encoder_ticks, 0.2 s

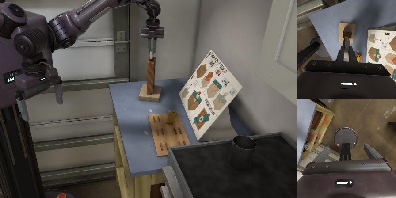R joints 156 22 -116 132 -48 46 -157, 304 -45 306, 0 0 -100, 0 -100 0, 110. L joints 131 27 87 92 70 35 -97, 199 667 263, 0 0 -100, 87 49 0, 13. Torso joints 770. Base. Camera 989 -444 774, -51 70 -51, 80 60 3
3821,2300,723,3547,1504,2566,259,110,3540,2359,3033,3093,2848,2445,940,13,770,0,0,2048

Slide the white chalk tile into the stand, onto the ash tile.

3821,2300,723,3547,1504,2566,259,110,3526,2364,3044,3100,2840,2428,933,0,770,0,0,2048
